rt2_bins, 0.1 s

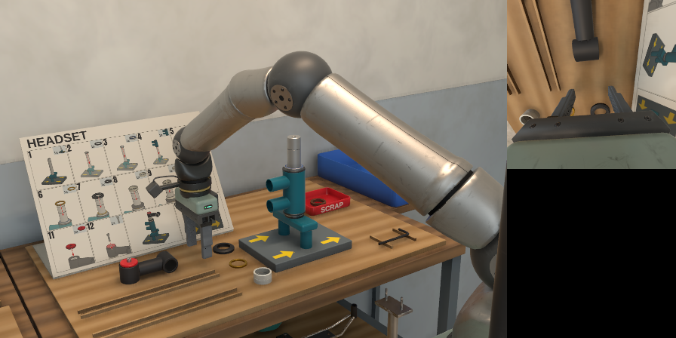R 658 173 45, 0 0 -100, 100 -1 0, 62. Camera -395 664 581, 82 -49 -30, -52 -85 -3

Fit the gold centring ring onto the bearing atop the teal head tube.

0 117 118 131 128 128 128 110
